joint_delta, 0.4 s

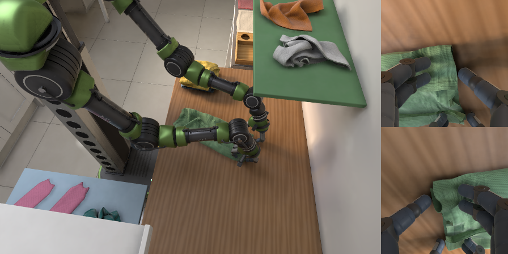R joints -9 22 78 -14 -65 -145, 654 -136 823, -3 14 -99, -93 36 8, 34, tips 0 -26 145, 12 26 146, -12 26 146. L joints -19 38 51 18 -55 160, 686 -29 823, -10 -7 -99, 82 -57 -4, 35, tips 0 27 146, 12 -26 147, -12 -25 147. Torso joints 626. Base. Camera 478 -573 1766, -7 51 -86, 99 14 0

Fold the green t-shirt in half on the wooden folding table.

R500500493499507501501t500499500i500499500m500500500 L500501486503512496501t500500500i500500500m500501500 B500500500
